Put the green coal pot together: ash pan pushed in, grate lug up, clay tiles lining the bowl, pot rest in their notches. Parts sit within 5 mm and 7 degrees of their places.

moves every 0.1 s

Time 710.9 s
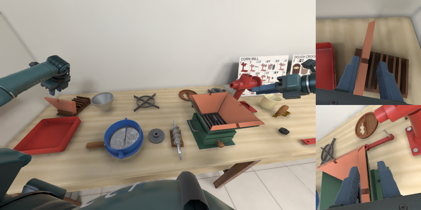C540 R608564351455561564587546518030e630544242 L356581376435575515523500597030e381543293 E514540

L500500500500500500500
hold
hold
L497506501
L493514501
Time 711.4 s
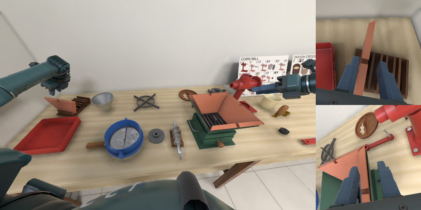C540 R608564351454561565587546518030e630544242 L356582376435575515523500597030e381543293 E514540

L491522501
L490525501500500501500
L491525501
L493522502
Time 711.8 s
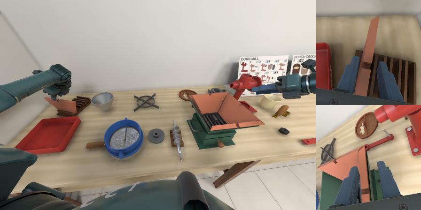C540 R608564351454561564587546518030e630544242 L352592377435574515523500597030e381545293 E514540

L494517502
L496512501
L498506500
hold
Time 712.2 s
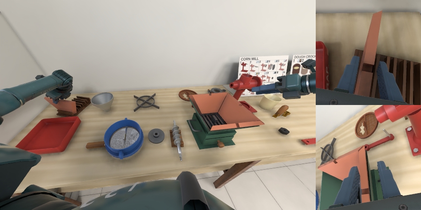C540 R608564351454561564587546518030e630544242 L350597377435574515523500597030e382547294 E514540

hold
L500500500500500500470
hold
hold
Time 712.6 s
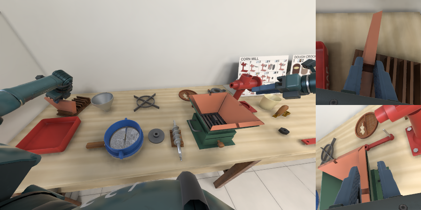C540 R608564351454561564587546518030e630544242 L350597377435574515523500597019e382547294 E514540

hold
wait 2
L500498500
L500490500
L500478500
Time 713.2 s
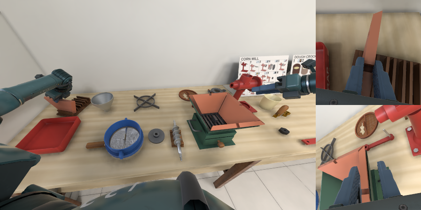C540 R608564351455561564587546518030e630544241 L350595377435574515523500597016e382547294 E514540

L500464500
L501455500
L501451500
L502451500
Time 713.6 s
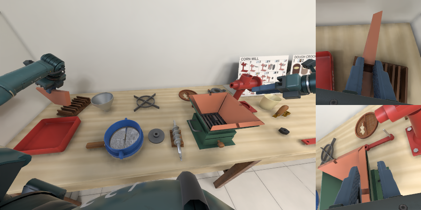C540 R608564351454561564587546518030e630544242 L350577377435574515523500597016e382543293 E514540

L508454500500503501500
L517459501501507502500
L530469502501513503500
L541479503502517504500
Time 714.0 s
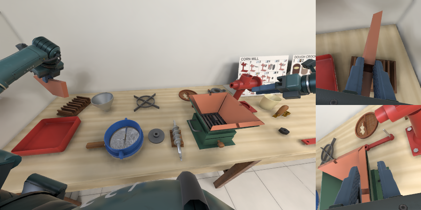C540 R608564351454561564587546518030e630544242 L359563378435572524535500594016e381539292 E514540

L546486503502519505500
L546489503502519505500
L546490503501520505500
L547491503501520505500
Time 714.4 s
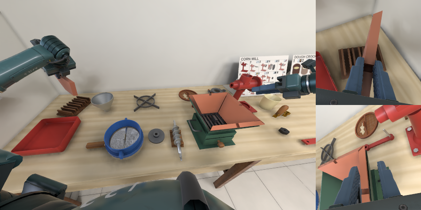C540 R608564351454561564587546518030e630544242 L378558379440567544560501580016e379539289 E514540

L547492503502520505500e499498497
L547493503502520505500e500498498
L545493501502520504500e500497499
L544493500502519504500
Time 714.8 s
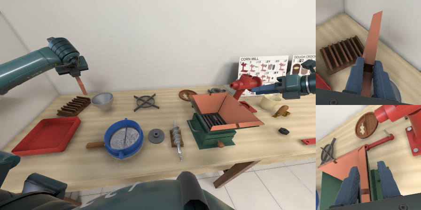C540 R608565351454561564587546518030e630544242 L397556380451562561580504560016e378539288 E514540

L543493499502519505500
L543494499502520505500
L541494498502520504500
L540494497502520504500
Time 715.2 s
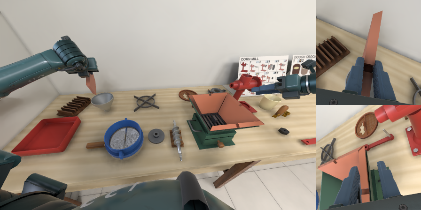C540 R608565351454561564587546518030e630544242 L415554379467558574593508535016e378539288 E514540

L539494496502519504500
L538494495502519504500
L537494495502520504500
L535495494503520504500
